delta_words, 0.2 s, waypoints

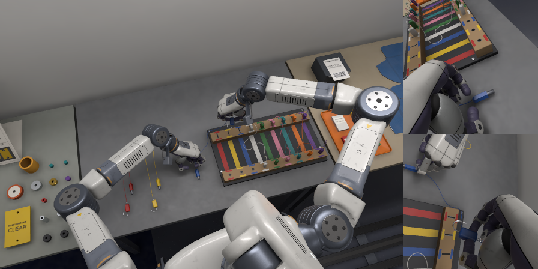R 115 969 550, 26 96 2, -95 26 16, 4, tips 18 33 106, 18 60 108, 7 44 66, -10 42 59, -21 41 53. L -36 1096 414, 5 95 -31, -96 -3 -26, 9, tips 17 -30 106, 17 -65 108, 7 -43 74, -10 -40 66, -21 -39 60. Base. Camera 1936, 0 89 45, 100 0 0

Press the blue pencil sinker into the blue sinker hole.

R right 0 close 3t500501499i500497499m500500500r500500499l500500500 L right 13 down 19 near 5 ccw 1 open 1t499501500i500500500m500500500r500500499l500500500 B500500500
